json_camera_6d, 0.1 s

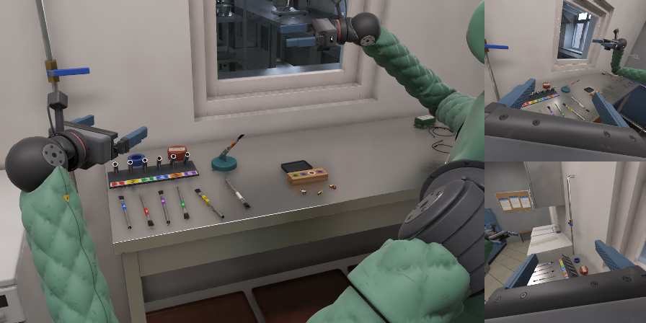R 122 -337 1192, -100 8 -1, -6 -54 84, 110. L -249 -67 868, 32 -35 88, 94 21 -26, 110. Camera 618, 0 -90 -44
{"right": {"position": [0.122, -0.337, 1.192], "rotation": [-0.065, -0.835, -0.546, -0.056, -0.543, 0.838], "gripper": 0.110}, "left": {"position": [-0.249, -0.067, 0.868], "rotation": [0.099, -0.912, -0.398, 0.942, 0.215, -0.259], "gripper": 0.110}}

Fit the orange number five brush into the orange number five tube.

{"right": {"position": [0.122, -0.337, 1.192], "rotation": [-0.065, -0.835, -0.546, -0.056, -0.543, 0.838], "gripper": 0.107}, "left": {"position": [-0.249, -0.067, 0.868], "rotation": [0.099, -0.912, -0.398, 0.942, 0.215, -0.259], "gripper": 0.110}}
